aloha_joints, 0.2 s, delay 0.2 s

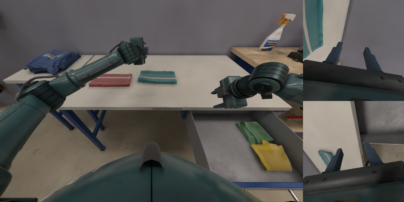R joints 69 76 -65 131 65 -79 -36, 437 -293 931, 50 1 -87, -87 -1 -50, 55. L joints 77 23 -70 88 17 -55 -22, 691 40 1056, 94 -23 -26, 29 8 95, 54. Torso joints 327. Base. Head 0 46. Camera 110 0 1257, 70 0 -72, 0 -100 0
[1.338, 0.402, -1.216, 1.530, 0.302, -0.960, -0.377, 0.49, 1.209, 1.318, -1.140, 2.280, 1.138, -1.372, -0.620, 0.50, 0.327, 0.000, 0.000, 0.000, 0.001, 0.798]

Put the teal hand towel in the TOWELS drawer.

[1.330, 0.347, -1.215, 1.486, 0.504, -1.152, -0.508, 0.49, 1.208, 1.318, -1.141, 2.280, 1.137, -1.370, -0.620, 0.50, 0.328, 0.000, 0.000, 0.000, -0.001, 0.798]
